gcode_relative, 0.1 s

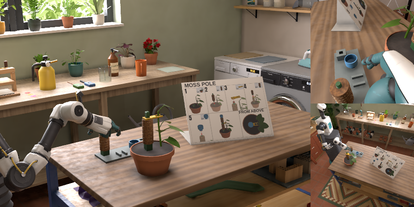R 501 -287 990, 39 51 -77, 79 -61 -1, 96, tips 15 -13 123, 24 106 124, 6 106 126, -10 40 66, -21 39 60. Base. Camera -529 -1811 1636, 63 73 -28, 75 -66 -2

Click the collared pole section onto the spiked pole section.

G91 G1 X3.2 Y4.9 Z-6.9 A-0.3 B-0.7 C0.1 S79.2
M100 (index) -0.1 -3.2 0.0
